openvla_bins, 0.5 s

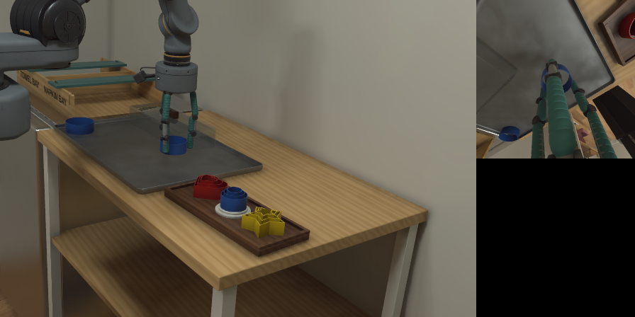R -160 -40 1485, -8 94 34, 62 31 -72, 66. Camera 1397, 8 -94 -34

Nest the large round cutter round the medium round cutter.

175 146 48 128 117 124 120
